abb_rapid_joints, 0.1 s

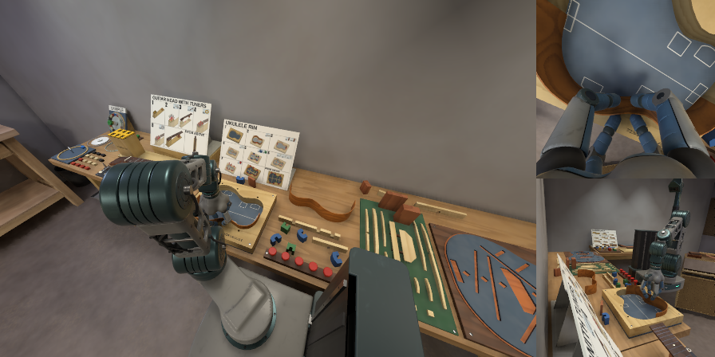R joints 21 43 -15 147 0 48 132, 306 -242 67, 0 0 -100, -96 27 0, 30, tips 0 -25 157, 24 0 158, 0 24 158, -24 0 157. Torso joints 577. Base. Head -69 43. Camera -31 86 694, 26 -68 -68, -94 -35 0
MoveAbsJ [20.7,43.1,-15.4,146.7,-0.2,48.5,131.9], vmax, fine, tool0;
g_MoveTo 29.7;
Set_thumb [0.0,-24.7,157.4];
Set_index [24.5,0.0,157.5];
Set_middle [0.0,23.9,157.6];
Set_ring [-24.5,0.0,157.3];
Set_torso [576.7];
Set_base [0.0,0.0,0.0];
Set_head [-69.3,43.1];

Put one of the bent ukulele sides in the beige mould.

MoveAbsJ [18.1,47.1,-15.7,144.7,-0.3,50.7,130.6], vmax, fine, tool0;
g_MoveTo 28.8;
Set_thumb [0.0,-24.9,157.6];
Set_index [24.4,0.0,157.5];
Set_middle [0.0,23.3,157.6];
Set_ring [-24.8,0.0,157.2];
Set_base [0.1,0.0,0.0];
Set_head [-69.2,43.1];
